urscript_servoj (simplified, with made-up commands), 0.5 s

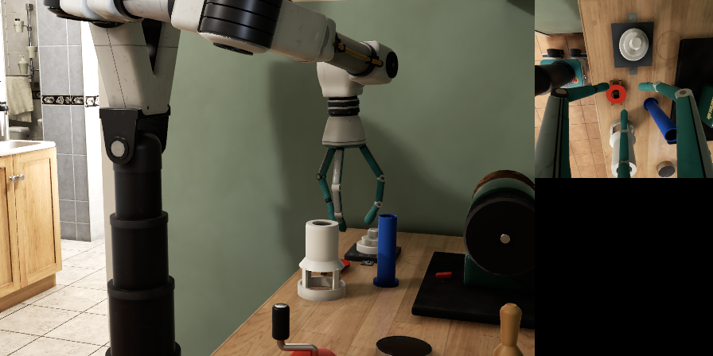R joints 80 23 -98 98 -103 77 -72, 448 32 95, 5 3 -100, 86 -51 3, 63, tips 0 -38 199, 33 19 199, -33 19 200. Torso joints 496. Camera 770 -1193 384, -37 92 -16, 93 37 0
servoj([1.4044, 0.3953, -1.7142, 1.7021, -1.8038, 1.3477, -1.2624])
rq_move(163)
set_thumb([0.000, -0.038, 0.199])
set_index([0.033, 0.019, 0.199])
set_middle([-0.033, 0.019, 0.200])
set_torso([0.496])

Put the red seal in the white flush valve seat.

servoj([1.3293, 0.4243, -1.7674, 1.6787, -1.8361, 1.3080, -1.3249])
set_index([0.032, 0.019, 0.199])
set_middle([-0.032, 0.020, 0.200])
